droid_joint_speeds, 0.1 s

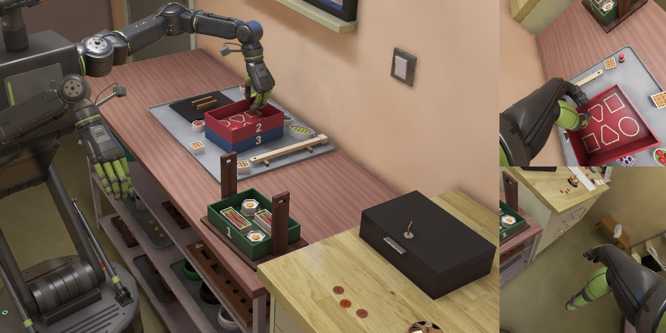R joints 93 18 -71 88 -122 95 -117, 559 -29 275, 0 0 -100, 100 0 0, 96, tips 15 -12 123, 21 106 124, 4 106 125, -13 107 122, -28 104 102. L joints 69 104 -67 89 100 -76 -17, 296 610 168, -34 1 -94, -94 3 34, 17, tips 15 -31 124, 24 -63 125, 6 -63 125, -10 -40 66, -21 -39 60. Torso joints 368. Base. Camera 1714 -603 1108, -64 55 -54, 65 76 0

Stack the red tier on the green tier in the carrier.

[-0.01, 0.01, 0.00, 0.01, 0.00, 0.00, 0.00, 0.00, 0.000, 0.000, 0.000, 0.000, 0.000, 0.000, 0.000, 0.000, 0.000, 0.000, 0.000, 0.000, 0.000, 0.000, 0.000, 0.12, 0.09, -0.18, -0.05, 0.02, 0.00, -0.23, 0.82, 0.000, 0.000, 0.000, 0.000, 0.000, 0.000, 0.000, 0.000, 0.000, 0.000, 0.000, 0.000, 0.000, 0.000, 0.000, 0.003, 0.000, 0.000, 0.00]
